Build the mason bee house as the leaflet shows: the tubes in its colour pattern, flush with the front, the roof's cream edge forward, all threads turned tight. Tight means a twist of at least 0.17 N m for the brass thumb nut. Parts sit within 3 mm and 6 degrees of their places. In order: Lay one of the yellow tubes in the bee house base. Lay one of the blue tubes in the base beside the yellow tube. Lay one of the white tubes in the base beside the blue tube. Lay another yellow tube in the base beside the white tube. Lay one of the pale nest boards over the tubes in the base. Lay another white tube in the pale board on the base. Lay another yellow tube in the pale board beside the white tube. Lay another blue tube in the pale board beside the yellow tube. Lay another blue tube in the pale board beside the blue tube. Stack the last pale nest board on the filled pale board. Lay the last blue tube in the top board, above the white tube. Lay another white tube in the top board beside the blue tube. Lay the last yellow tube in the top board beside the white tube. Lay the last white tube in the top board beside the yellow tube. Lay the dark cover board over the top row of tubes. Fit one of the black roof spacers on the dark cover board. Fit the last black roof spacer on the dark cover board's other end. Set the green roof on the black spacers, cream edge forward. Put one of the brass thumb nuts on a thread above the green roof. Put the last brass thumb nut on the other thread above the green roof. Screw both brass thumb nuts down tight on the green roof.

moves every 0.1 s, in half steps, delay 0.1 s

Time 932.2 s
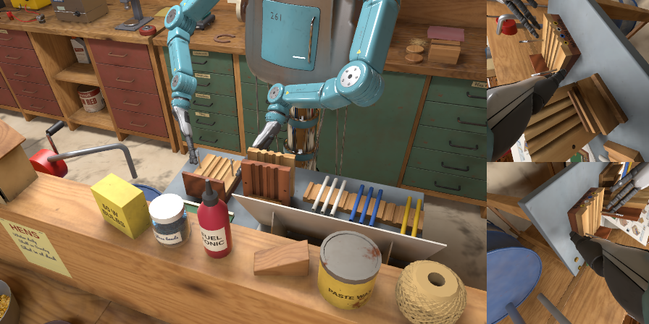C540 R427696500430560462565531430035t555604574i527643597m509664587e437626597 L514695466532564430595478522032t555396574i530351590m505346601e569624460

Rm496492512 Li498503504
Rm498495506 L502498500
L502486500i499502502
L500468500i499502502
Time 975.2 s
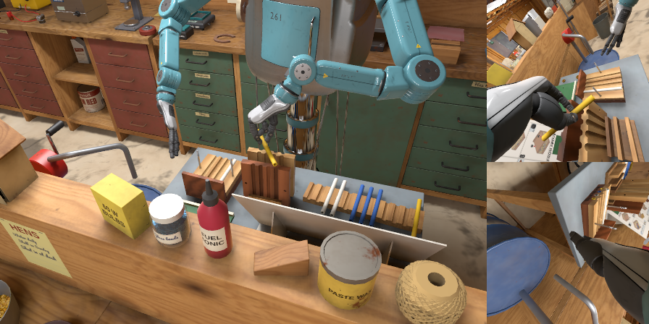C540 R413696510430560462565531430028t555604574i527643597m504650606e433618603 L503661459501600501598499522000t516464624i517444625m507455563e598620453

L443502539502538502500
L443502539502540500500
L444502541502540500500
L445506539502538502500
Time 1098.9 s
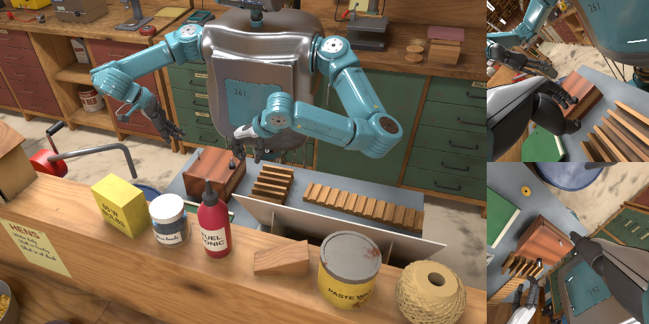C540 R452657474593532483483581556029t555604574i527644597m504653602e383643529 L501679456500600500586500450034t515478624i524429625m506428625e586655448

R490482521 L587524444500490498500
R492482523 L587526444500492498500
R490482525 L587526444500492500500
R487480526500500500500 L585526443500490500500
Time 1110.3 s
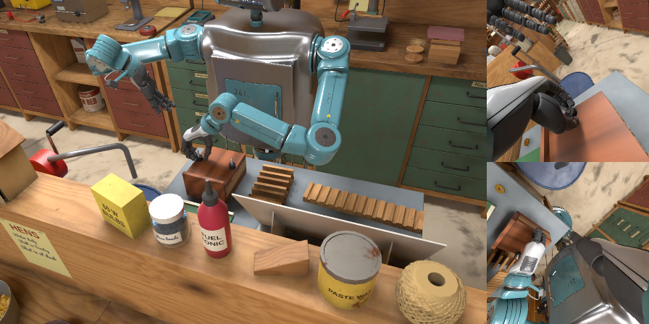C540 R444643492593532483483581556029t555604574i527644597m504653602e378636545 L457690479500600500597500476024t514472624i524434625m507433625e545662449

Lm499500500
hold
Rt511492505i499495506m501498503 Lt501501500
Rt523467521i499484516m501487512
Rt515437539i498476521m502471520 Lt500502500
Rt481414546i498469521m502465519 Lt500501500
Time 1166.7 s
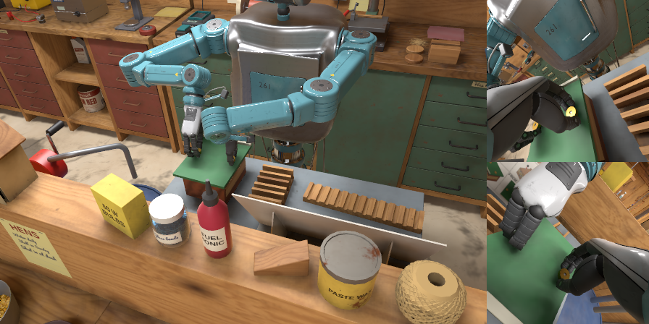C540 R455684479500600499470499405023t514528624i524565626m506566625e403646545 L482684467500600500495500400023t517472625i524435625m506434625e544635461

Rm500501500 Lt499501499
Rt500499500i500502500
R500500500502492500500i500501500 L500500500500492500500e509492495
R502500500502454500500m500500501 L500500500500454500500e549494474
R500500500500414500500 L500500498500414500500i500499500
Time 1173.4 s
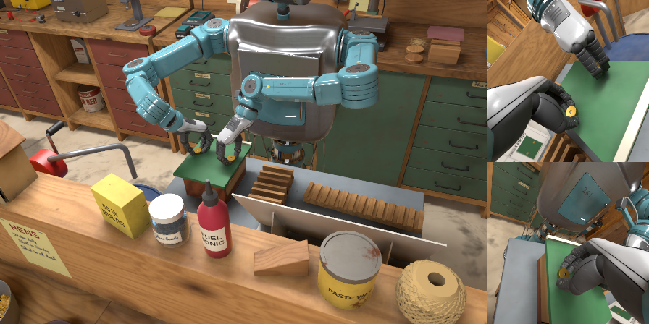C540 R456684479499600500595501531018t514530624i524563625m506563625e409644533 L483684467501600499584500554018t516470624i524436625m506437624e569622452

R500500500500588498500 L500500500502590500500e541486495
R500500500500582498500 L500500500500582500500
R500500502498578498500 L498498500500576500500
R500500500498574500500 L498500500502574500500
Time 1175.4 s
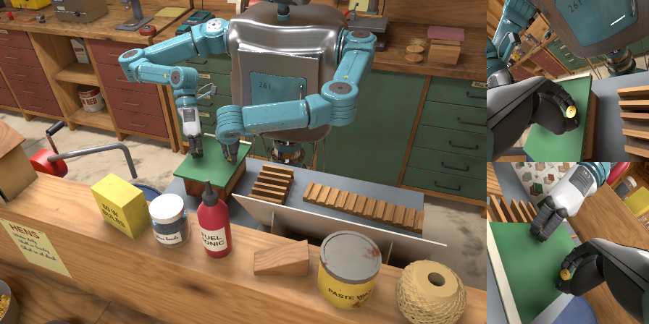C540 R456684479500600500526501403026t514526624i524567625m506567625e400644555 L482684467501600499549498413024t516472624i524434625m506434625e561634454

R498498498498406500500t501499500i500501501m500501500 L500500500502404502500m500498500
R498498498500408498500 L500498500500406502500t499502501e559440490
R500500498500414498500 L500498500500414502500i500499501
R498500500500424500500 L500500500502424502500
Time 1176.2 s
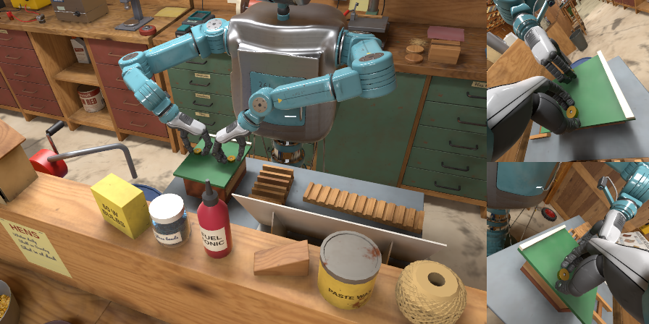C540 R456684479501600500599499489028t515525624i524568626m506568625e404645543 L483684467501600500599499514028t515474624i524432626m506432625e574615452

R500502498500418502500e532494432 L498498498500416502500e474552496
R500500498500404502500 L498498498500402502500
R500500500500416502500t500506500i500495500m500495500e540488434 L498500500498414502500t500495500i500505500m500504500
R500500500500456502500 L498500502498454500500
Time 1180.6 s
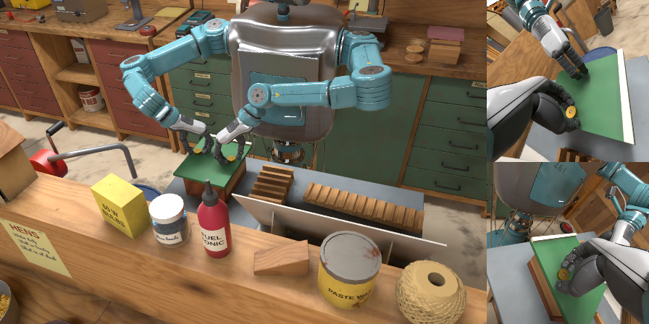C540 R456684479500600500597500524027t515526624i524568625m506568625e408644535 L483684467501600500588499548027t515474624i524432626m507432626e571622451

R500500500500426502500t500503500i500496500m500496500 L498498500500424502500t500499500i500501500m500501500
R500500500502468502500 L500500498498468500500t500495499i500503499m500503499
Ri500496500m500496500 Lt500497500i500504500m500504500
R500500500500502500500t500498500i500499500m501500500 Lt500497499i500502499m500502499
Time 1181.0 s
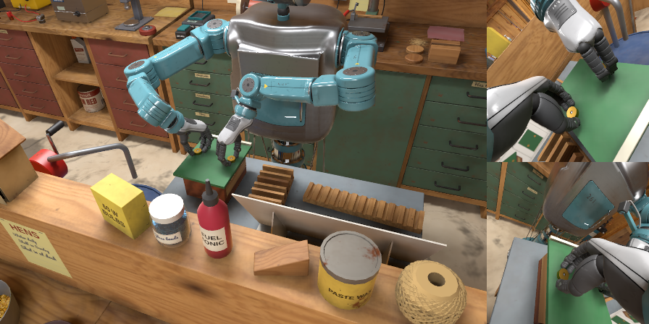C540 R456684479500600500584500555022t515528624i524564625m506564625e412644527 L482684467500600500567500574022t515472624i524435625m507435625e564623453

R500502500500534500500t501503500i500499500m500499500e481494527 L500500500500532500500t500493498i499503499m500502499
R500502500500576500500t501507499i499498499m500498499 L500500500500576500500t501491498i499503499m499503499
R500500500500594500500t501509498i499496499m500496499 L500500500500596500500e563494488
R500500500500592500500t501509498 L500500498500592500500t500492498m500503499e543484495
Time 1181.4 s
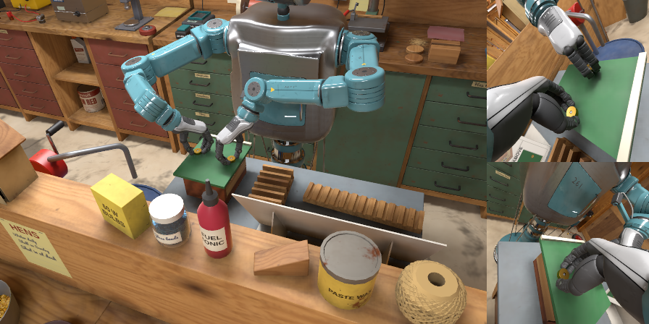C540 R456684479500600500599500514019t514529624i524563625m506563625e406643537 L482684467501600499592500538019t516470624i523436625m506437625e572622451

R500498500500586500500t502510497i500496499m500496498 L500500498502584500500t499491498i500504499
R500500500498580498500 L500500498502580500500
R500500500498576498500t502510498i499495499m499495499 L498500498500578500500t498490498i499506499m500505499
R500498500500578498500 L498498500500578500500m500505498e490570496
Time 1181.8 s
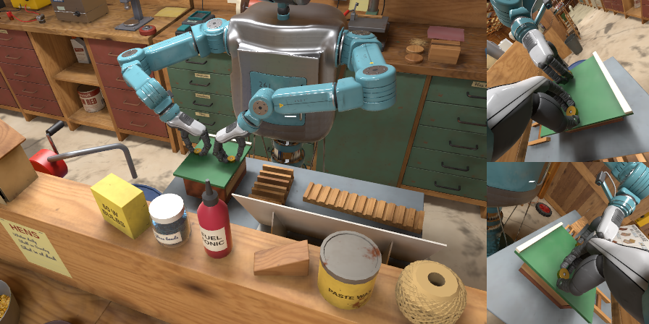C540 R456684479500600500589500455018t515530624i524563625m506563624e401642550 L483684467501600499598499480018t516470624i524436625m506437625e576624451

R500498500500586500500m500495499 L498500500502586500500e473590502
R500500500500592500500 L500500498502594500500
R502500502500596498500e500512514 L500500498500598500500t499492498i500504499m500504499
R502500500500598498500t502509498m500496499e508536489 L498500500500600500500t498493498m500504499
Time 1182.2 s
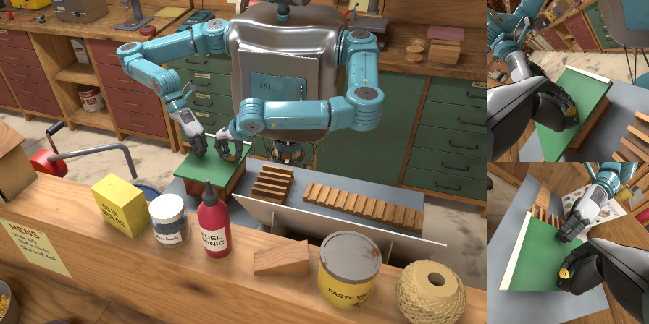C540 R456684479499600500542501409018t514530624i524563625m506563625e399641556 L483684467500600499564499424018t516469624i523436625m507436625e566637452

R502500500500604500500t502507498m500496498 L498500500500604498500t498494498
R500500500500608500500i500496499 L500502500500608498500t498495498i499503499m500503499e386486548
R500500500498582500500t501503499i500498499m500498499 L500500502500582500500t499497499i500502499m500502499
R500500500500538500500t500501500i500501500m500500501 L500498500500538500500t501500500i500499500m500499500e460484522
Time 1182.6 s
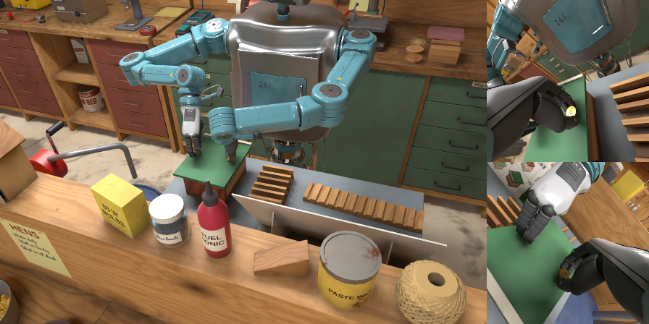C540 R455684479500600499474499404019t514529624i524563625m506563625e403648546 L482684467500600500499500400019t516470624i524437625m507437625e546636460

Rt500499500m500501500 L500500500t501500500
Rt500499500i500502500m500502500 Lt500501500i500498500m500498500
R500500500500472500500t501498500i500503500m500503500 L500500500498470498500t500502500i500497500m500498500
R500502500500426500500t501497500i500503500m500503500 L500500500498426500500t500503500i500496500m500497500
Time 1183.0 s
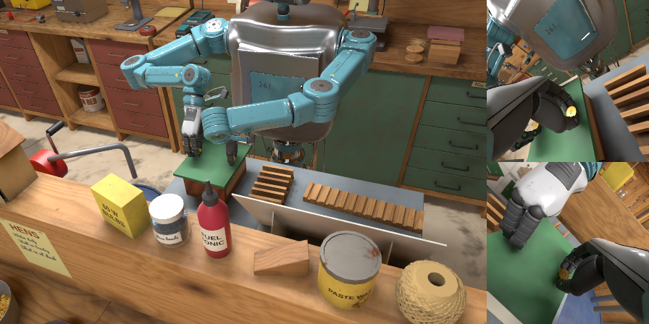C540 R456684479500600500477500403023t514527624i524565625m506565625e403647547 L482684467500600499503499400023t516472624i524434625m507434625e547635460

R500500500500400500500 L500500500500400500500i500497500e605500453
R500498500500398500500t500499500m500502500 L502500500502396502500t499502500i500499500
R498498500498400500500i500501500 L502498500502400502500
R498498498498404498500t501500500 L500498500502404502500e576462482
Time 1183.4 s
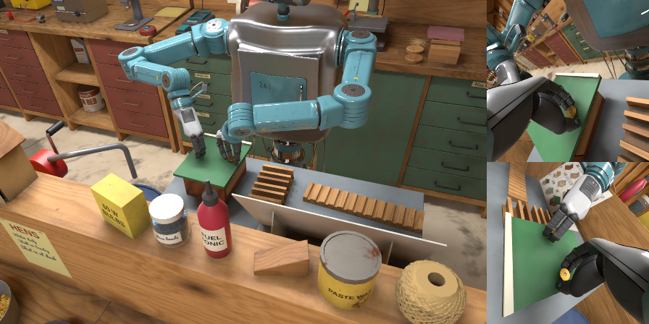C540 R456684479499600501549501413027t514525624i524567625m506568626e400644556 L482684467501600499569499428027t516474624i524432625m507432625e567634452

R498498498498408498500 L500498500500408502500e556436491
R500500498498416500500 L500498500500416502500
R500502500500424500500 L500500500502424502500
R500502500500428500500 L502500502502428500500e508466503
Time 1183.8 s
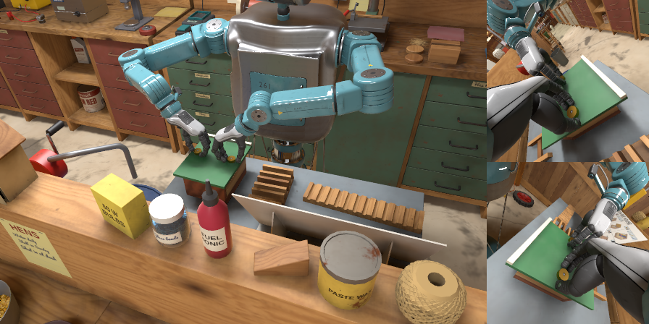C540 R456684479500600500591500458028t515525624i524568625m506568626e402645550 L482684467501600499598499483028t515475624i524432625m507432625e575621451

R500500500500424500500 L501500504502424500500e502508498
R500500500500418502500 L498500502500418502500e489548496
R500500498500412502500 L498500498500410502500
R500500498500402502500 L498498498500400502500
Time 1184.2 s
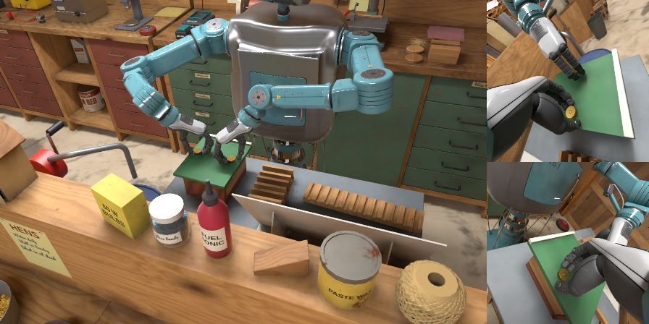C540 R456684479501600500599499517028t515525624i524568625m506568626e407647536 L483685467501600500591499541028t515475624i524432625m507432625e573626451

R500500500500410502500t500504500i500496500m500495500e543490428 L498498500498410502500t500495500i500504500m500504500
R500500500500450502500t500505500i500495500 L498498500498450502500i500505500m500505500
Lt500495500
Rt500502500i500499500m500499499 L500500500500498498500t500497499i499500500m500500499
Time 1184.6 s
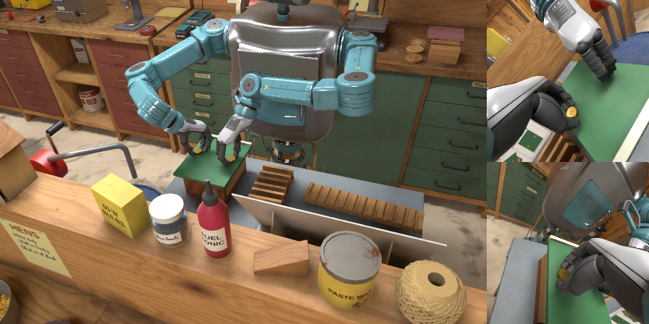C540 R456684479501600500584500555021t515528624i524564625m506564626e413646527 L482684467499600499567501574021t516472625i524436625m507436625e565626453

Rt500506498i499498499m500497498 Lt500493498i499501499m499501499
Rt501510497i499496499m500496498 Lt501489496i499503498m499503498
Rt501511497m500495499 Lt501489497
Ri499495499m500495499 L500500498i500504499m500504499
Rt501511497
R500500500500516500500m499495498 L500500498500518500500
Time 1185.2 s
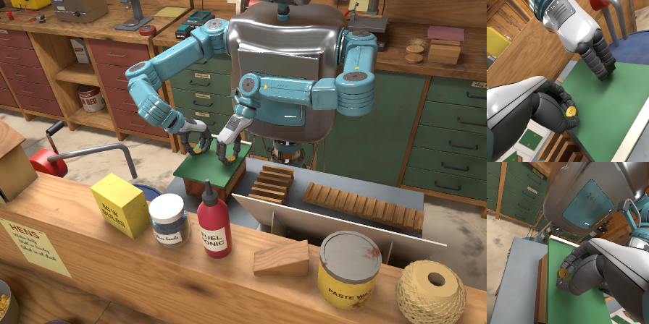C540 R456684479500600500584500554018t515530624i523563625m507563625e413646527 L482684467500600500567500574019t516470624i524437624m506437624e564626453

R500500500500558500500 L500500498500560500500
R500500500500592500500 L500500500500590500500
R500500500500596500500 L500500500500596500500t499490497e550494492
R500500500500588498500 L500500500502590500500
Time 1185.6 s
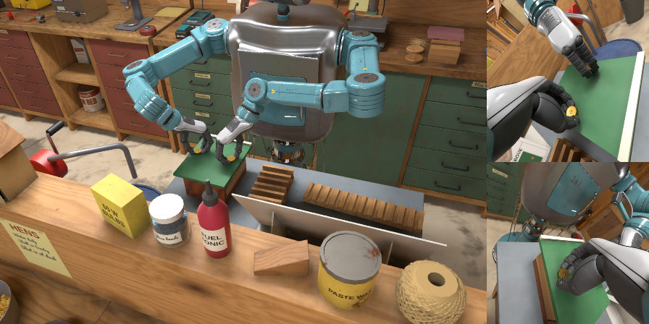C540 R456684479499600500599501511018t515530624i523563625m506562625e406647539 L483684467501600499593499537018t517470624i524437625m506437624e574626451

R500500500500584498500e470488568 L500500498502584500500
R500500500500580498500 L498500498502580500500
R500500500498578498500 L498500498500580500500
R500500500500582500500 L498500500500584502500e471530503
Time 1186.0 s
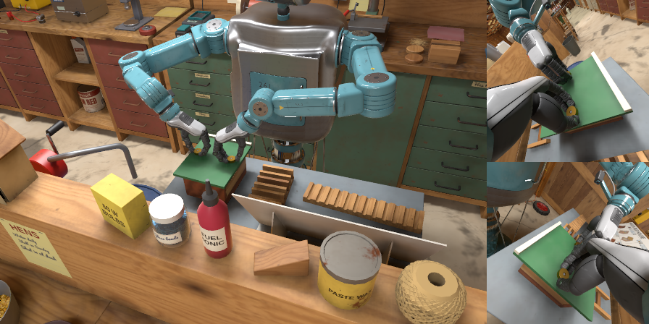C540 R456684479500600500587500451018t515530624i523563625m506562625e401644552 L483684467501600499597499476018t516470624i524436625m506437625e575629450

R500500500500586500500 L498500500502588500500
R500500500500590498500 L498500500502590500500
R500500500500596498500 L500500500500596500500
R500500500500600498500 L500500500500602500500e404508530
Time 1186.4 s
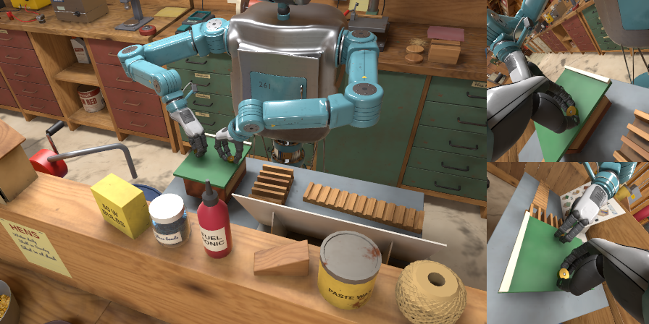C540 R456684479500600500541500409018t514530624i523563625m506562625e400643556 L483684467500600500563500422018t516469624i524436625m506437625e563636453

R500500500500606500500 L498500502500606498500
R500500498500596500500t501506499i500497499m500497499 L500498502498596498500t499494499i499503499m500503499
R500500498500556500500t500501500i500499500m500499500 L500498502498556498500t500499500i500501500m500501500
Rt500499500i500501500m500501500 Lt500501500i500499500m500499500
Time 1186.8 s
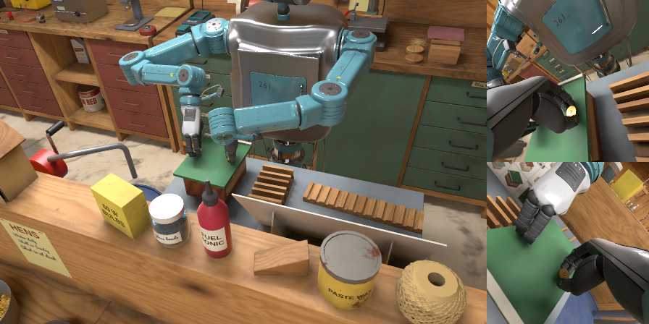C540 R456684479501600499473500404018t514529624i524563625m506562625e403647546 L482684467499600500498500400019t516470624i524436625m506437625e545636461

R500500500t501499500i500502500m500502500 Lt500501500i500498500m500498500
R500500500500486500500t501499500i500503500m500502500 L500500500500486500500t499501500i500498500m500497500
R500500500500446500500t501498500i500503500m500503500 L500502500500446500500i500498500e556502469
R500502502502410502500 L502502500500410500500i500499500
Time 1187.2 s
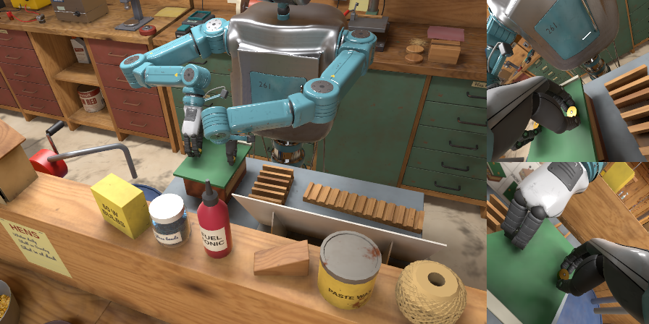C540 R456684479501600500479500402023t514527624i524565625m506565625e402646549 L482684467500600500504500400023t517472624i524434625m506434625e549636458

R500500500500400502500i500502500 L502500500500398500500t500500499
R498498500498402498500m500502500 L502498500500400500500i500501500e595486467
R496498497498404498500 L500498500502402500500
R498498498500404500500m501501500 L500500500502402502500e569454485
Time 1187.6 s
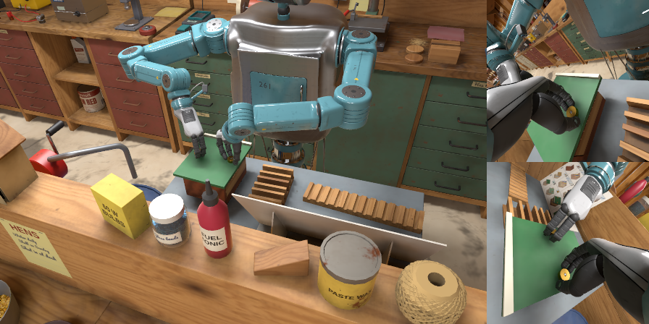C540 R456684479500600500549500413026t514526624i524568625m506567625e399643556 L482684467501600499570498428023t516472623i524434625m506434625e569633451

R500498498500408500500t501499500 L500500500500408502500t500501500i500499500m500499500e545430496
R500500500500418498500 L502498500500420502500t500501501i500499500
R498502500500424500500 L502500502502426502500e514460502
R500502500500422500500 L502502502502424500500i500499500e504504499
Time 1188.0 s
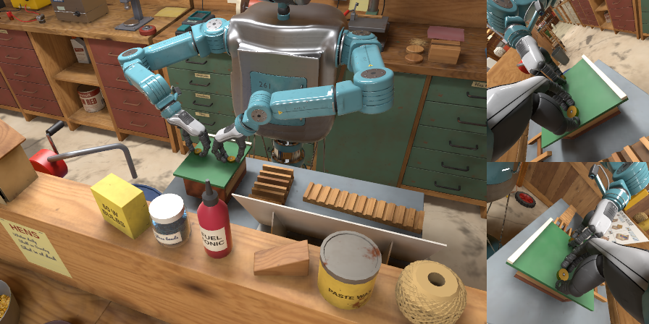C540 R456684479500600500591500460027t515525624i524568625m507568625e402645548 L483684467501600499599499484025t516473624i524434625m506433625e575621451

R500500498500416500500 L500500500500416500500t499501500m500499500e492544497
R500500500500412502500 L498498498500408502500e476552500
R500500500500402502500e540486422 L498498498500400502500
R500500500500404502500t500503500i500497500m500497500 L498498500498404502500t500497500i500502500m500503500
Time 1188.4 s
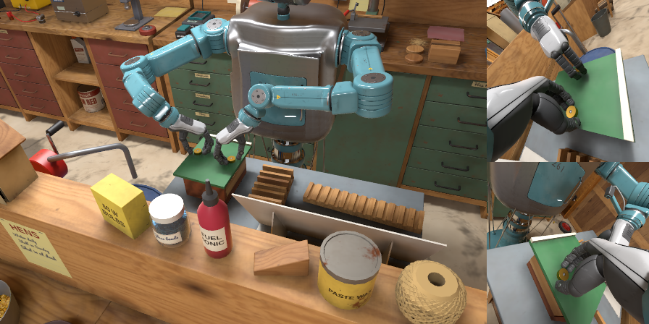C540 R456684479500600500598500522028t515525624i524568625m507568625e409645533 L483685467501600500589499546027t515474624i524433625m506432625e571629451

R500500500500442502500t500505500i500495500m500495500 L498498500498440502500t500496500i500503500m500504500
Lt500496500
Rt500499500i500499500m499500500 Lt500501500i500501500m500501500
R500500500500510500500t500503499i500499499m500499499 L500502500500510498500t500497499
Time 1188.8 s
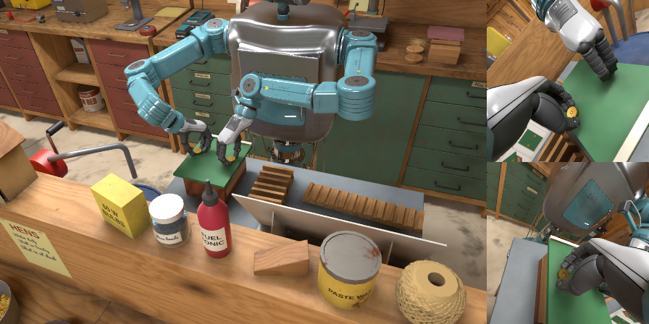C540 R456684479500600500584500554021t515528624i524564625m507564625e412644527 L482684467499600500567501574022t515472624i524435625m506436625e565629452

R498502500500550500500t501508498i500497499m500497499 L500502500500550498500t500493498i499501500m500502499
R498502500500588500500t501512497i499496498m500496498e458500568 L500500500500588498500t501488497i499504499m500505498
R500500500500598500500t502510498i499496499 L500500500500598500500e554484491
R500500500500594498500t502510498i499495499m500495498 L500500500500594500500e533456497
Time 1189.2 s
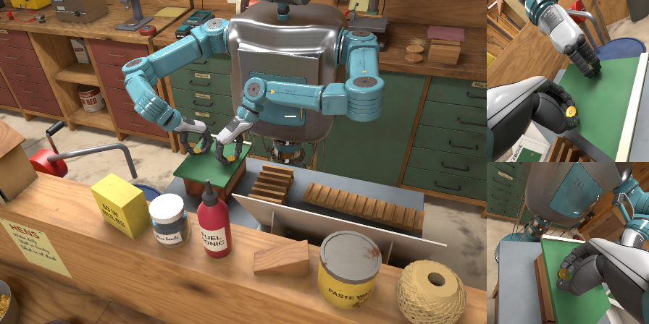C540 R456684479500600500599501515019t514530624i524563625m506563625e406644539 L483685467501600500592499540019t516470624i523436625m506436624e574628451

R500498500500586498500 L500498498502588500500e516460501
R500498500500580498500 L498498498502580502500
R500500500500578500500 L498498498502576502500
R500500500500582500500 L498498498500582502500t499491498
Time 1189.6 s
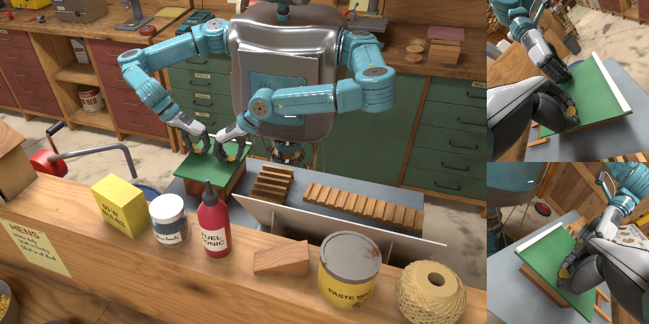C540 R455684479500600500588501453018t515530624i524563625m507563624e400642551 L483685467501600500598499479018t517470624i524436625m506436624e575626450

R500500500498586498500 L498498500500588500500
R502500500498590498500 L498498500500594500500
R502500500500596498500e504520501 L498498500500598500500e422524519
R500500500500602498500 L498500500500602500500
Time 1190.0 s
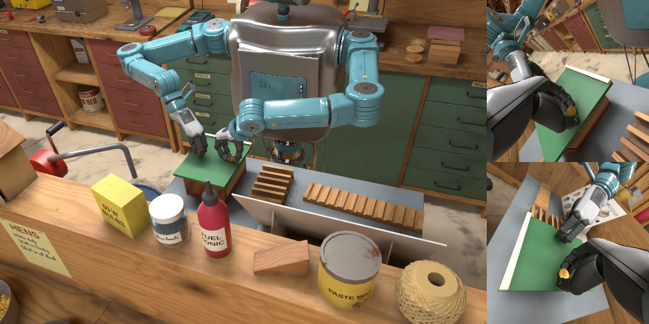C540 R456684479500600500543500410018t515530624i524563625m507563624e399643556 L483684467500600499564500423018t517469624i524436625m506436624e564635453

R500500500500606500500 L498500502500606498500
R500500500500598500500t502507498i499497499m500497499 L500498502500598498500t499493498m500503499
R500500498500560500500t500502500i500499500m500499500 L500498502500560498500t500498500i500501500m500501500
Rt500499500i500501500m500501500 Lt500501500i500499500m500499500
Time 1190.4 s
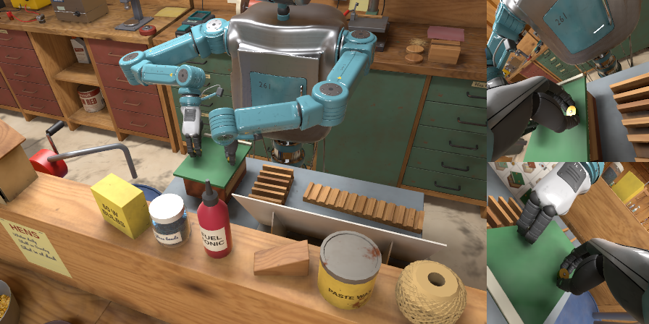C540 R456684479501600499474500403019t514529624i524563625m507563625e403648546 L482684467500600501499501400019t517470624i524436625m506436625e545636461

R500500500t500499500i500502500m500502500 Lt500501500i500498500m500498500
Rt501499500i500503500m500502500 Lt499501500i500498500m500497500
Rt501498500i500503500m500503500 L502500500498500500500i500498500
Rm500502500 Lt500501500i500499500m500499500
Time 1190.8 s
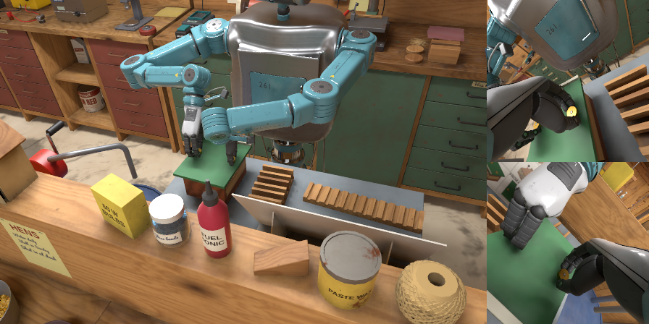C540 R456684479500600500470500404023t514527624i524565625m507565625e404648545 L482684467500600500496500400023t517472624i524434625m506434625e545636461

L500500500t500500499
Ri500501500m500501500 Li500501500
R500500500500490500500i500501500 L500500500500490500500e509494493
R500500500500450500500 L500502500500450500500e552496470
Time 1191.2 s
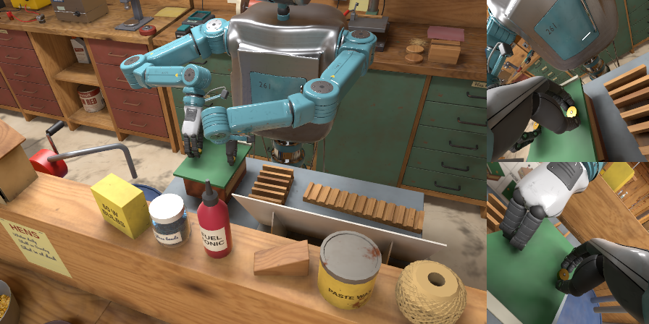C540 R456684479500600500471500404026t514526624i524567625m507567625e403647546 L482684467500600500497500400024t517472624i524434625m506433625e545635461

R500500500500412500500 L500500500500412500500
R500498500500400500500 L502498500500400500500
R500498500498402500500m500501500e488474536 L502498500500400502500e597488468
R498498500498404498500 L500500500502404502500
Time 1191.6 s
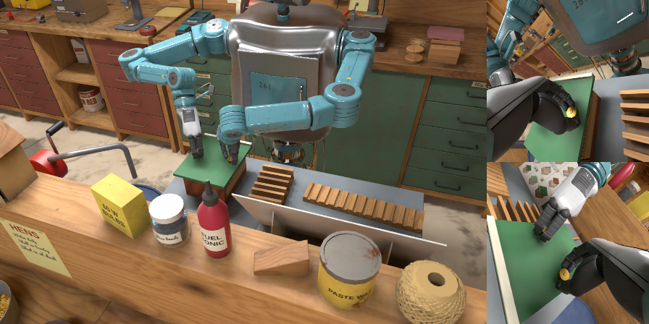C540 R456684479499600501531501405027t514526624i524568625m507567625e400643556 L482684467501600499554498416024t517472624i524434625m506433625e565634452

R498500500498406498500 L500498500502406502500t499501500i500499500e565454487
R500500498500412498500 L500500500500410502500m500499500
R498500498500420500500 L500498500500420502500e528430501
R500500500500426500500 L502500500502428502500t499501500i500499500
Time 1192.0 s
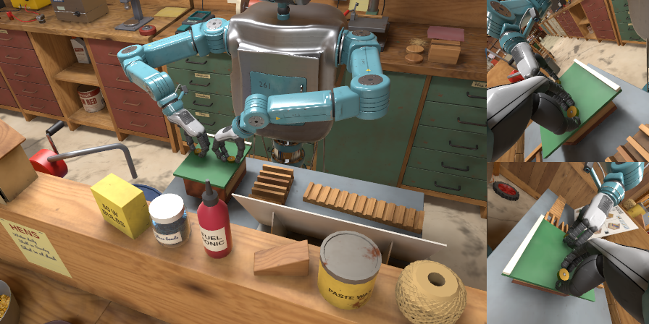C540 R456684479500600500583500445027t514526624i524568625m507568625e401643551 L482685467501600498595499468025t516473624i524433625m506433625e575622451

R500500500500426500500 L502500502502428500500t499501501e506482501
R500500500500422502500 L499500504502422500500e499534496
R500500498498416502500 L498500498500414502500e487556496
R500500498500408500500e537492425 L498498498500406502500
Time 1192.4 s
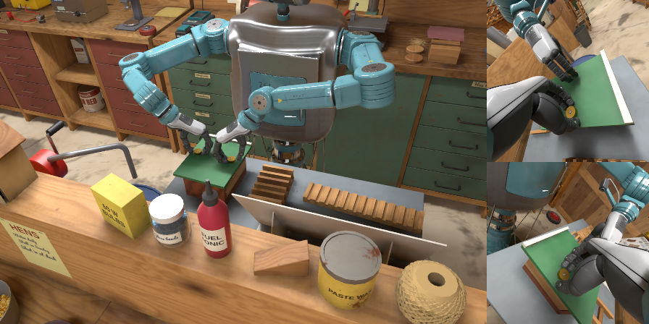C540 R456684479500600500600500498027t514526624i524568625m507568625e406645539 L483685467501600500597499523027t515474624i524433625m506432625e574625451

R500502500500400502500t501501500 L498498500500398502500t500498500
R500500500500426502500t501505500i500496500m500496500 L498498500498422502500t500495500i500504501m500504501
R500502500500468502500
R500500500t500504500i500496500m500496500 Li500504500m500504500
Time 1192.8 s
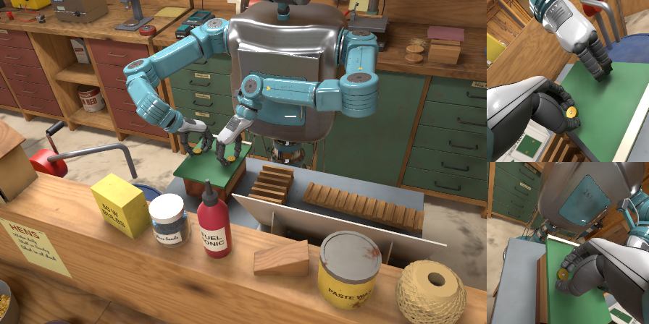C540 R456684479501600500584499554024t515528624i524566625m507567625e412644527 L482684467499600500567500574023t515472625i524434626m506434625e565627453

Rt500502499i499500500m500501500 Lt500497499i500500499m500500499
R500500500502532500500t500506498i499499499m500499499 L500500498500532498500t500493498i499501499m500501499
R500502500502578500500t501511497i499497499m499497499e462498558 L500500500500578498500t501490497i499502499m500502498
R500500500500596500500t501511497i500496499 L500500500500596500500t501489497i499503499
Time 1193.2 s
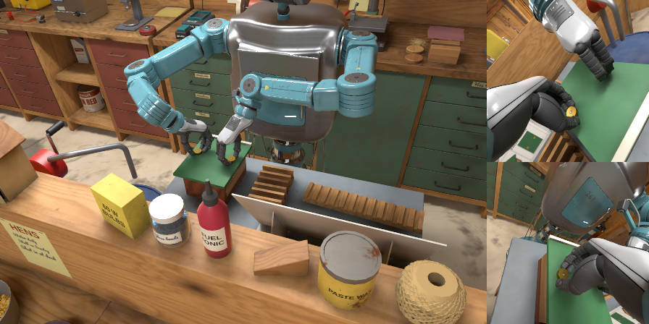C540 R456684479500600500592500540020t514529624i523565625m507565624e409644533 L482684467501600500578499562020t516470624i523436625m506436625e570627451

R500498502498592500500t502511497i500495499m500497499 L500500498500594500500i500504499m500503499e546486494
R500500502498588498500m500497499 L500500498502588500500t499490498i500505499m500504499
R502500502500584498500t503510498i499495499m500497499 L498498498502582502500
R502498500500580498500 L498498498502580502500
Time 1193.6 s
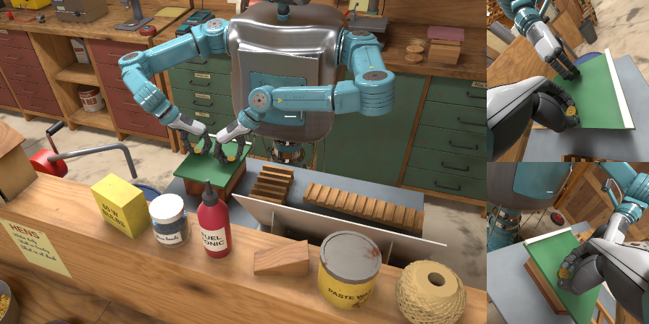C540 R455684479499600500596500473018t513531624i524564625m506564624e402643548 L483685467501600499600499499018t517469624i524436625m506436625e576626450

R502500500500580498500t504510498 L498498498500582500500t499490497e482530501
R502500500498584498500 L498500500500586500500t498491497
R502500500498586500500 L498500500502588500500e450534510
R502500500500592500500e501510508 L498498500502594500500
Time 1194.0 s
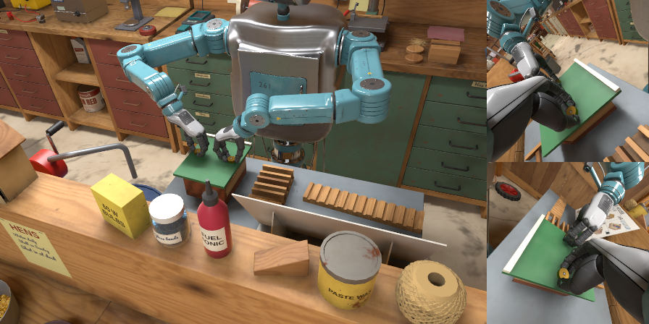C540 R455684479500600500563500423018t514531624i524564625m506563624e399641556 L483685467501600499582499442018t516469624i524436625m506436625e570633451

R502500500500598500500 L498498500502598500500
R502500500500602500500 L498498500502604500500
R502500498500606500500t504509498 L498498502500608500500
R502498498498582500500t502504499i500498499m500499499 L498498502500582500500t499496499i500502499m500502499e413488544
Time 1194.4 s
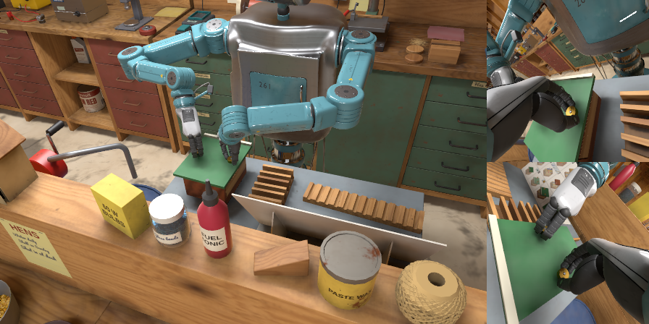C540 R455684479500600501496501400018t514531624i524564625m506563624e402645549 L483685467500600499522499402018t516469624i524436625m506436625e550637458

R500498498498538502500t499500500i500501500m500501500 L498498502500538500500t501500500i500499500m500499500
Rt500499500 Lt500501500
Rt500499500i500502500m500502500 L500498502500500500500t500501500i500498500m500498500
R500500498500470500500t501498500i500503500m500503500 L500500502500472500500t499502500i500497500m500497500
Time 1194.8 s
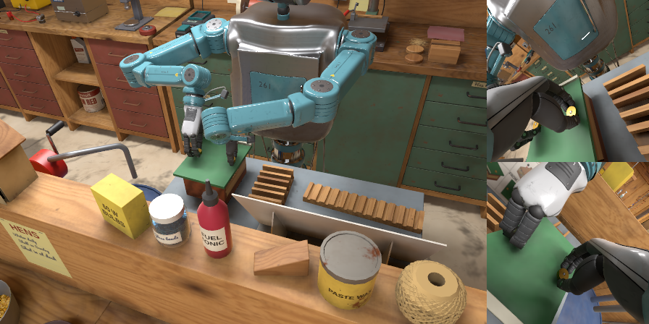C540 R456684479500600500470500405021t513529624i524565625m506564624e403646545 L482684467500600499496499400021t517471624i524435625m506435625e545635461

R500502500500426500500 L500500500500428500500m500498500
R500500502500402500500m500501500 L500500500500402500500e601502454
R500500500500400500500 L502500500502400502500
R498498498498402500500t501499500e492482521 L500500500502402502500t500501500
